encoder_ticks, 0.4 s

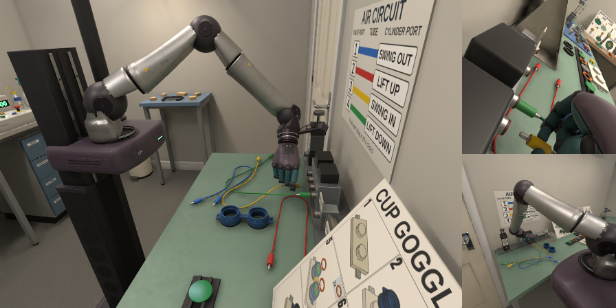R joints -29 63 -18 76 -33 63 131, 599 16 40, 3 -20 -98, -3 -98 20, 0, tips 18 35 105, 19 57 107, 7 45 63, -10 42 56, -22 42 51. Torso joints 757. Base. Camera 585 -603 454, -23 87 -43, 97 22 -7
1717,2768,1839,2909,1674,2769,3538,0,18,35,105,19,57,107,7,45,63,-10,42,56,-22,42,51,757,0,0,2048

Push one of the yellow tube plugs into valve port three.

1732,2786,1844,2862,1676,2780,3507,1,19,48,98,22,43,99,7,45,63,-10,42,56,-22,42,51,757,0,0,2048
